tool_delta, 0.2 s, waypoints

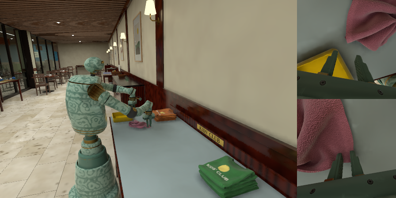R -12 643 1586, 1 100 0, 91 -1 41, 18. L -177 538 1733, 0 100 1, -38 1 -92, 41. Base. Camera 659, -1 23 97, 100 3 0

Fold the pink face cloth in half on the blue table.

R500497504500500500495 L500500500 B500500500
